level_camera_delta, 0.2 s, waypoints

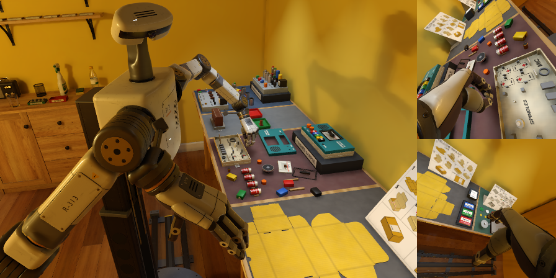R -24 400 377, 0 100 0, 99 0 -15, 96, tips 15 -12 123, 21 106 124, 4 106 125, -13 107 122, -28 104 102. L 172 831 1443, 1 100 0, -45 0 90, 6, tips 14 -35 124, 24 -56 126, 5 -57 125, -10 -41 57, -22 -41 52. Base. Camera 891, -2 48 88, 100 5 0

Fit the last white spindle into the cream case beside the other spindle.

R500500500 L460498507499525501494t503485495i498509496m500506497r500499499l500499499 B500500500
